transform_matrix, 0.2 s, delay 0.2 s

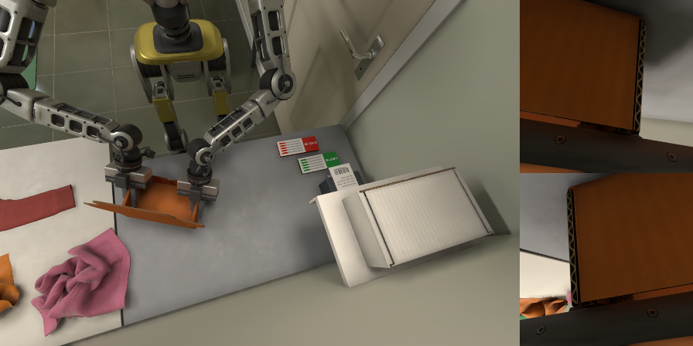R 475 -218 26, 61 -26 -75, 39 92 0, 10. L 549 -33 26, 61 -24 -75, 37 93 0, 10. Base. Camera 699 50 757, -31 18 -93, 22 97 11
right matrix: -0.690 0.390 0.610 0.475 0.291 0.921 -0.260 -0.218 -0.663 -0.001 -0.749 0.026; gripper: 0.010
left matrix: -0.701 0.367 0.611 0.549 0.276 0.930 -0.242 -0.033 -0.657 -0.001 -0.754 0.026; gripper: 0.010
base: 0.000 0.000 0.000

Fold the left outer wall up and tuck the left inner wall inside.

right matrix: -0.681 0.410 0.606 0.475 0.302 0.912 -0.278 -0.224 -0.667 -0.006 -0.745 0.023; gripper: 0.009
left matrix: -0.689 0.374 0.621 0.556 0.279 0.927 -0.249 -0.039 -0.669 0.001 -0.743 0.022; gripper: 0.008
